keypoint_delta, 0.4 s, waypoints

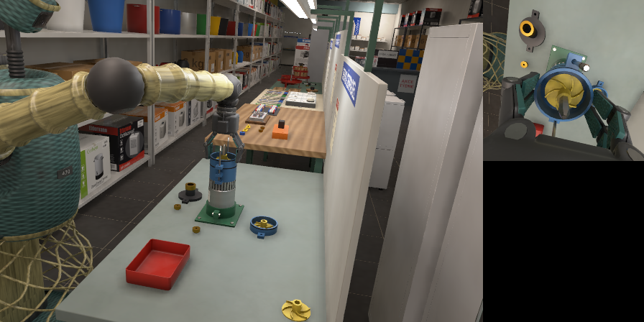R -32 403 1232, 0 100 0, 98 0 -20, 89. Base. Camera 1359, 2 32 95, 100 -7 0

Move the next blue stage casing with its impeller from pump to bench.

R500490500514499497486499502 B500500500
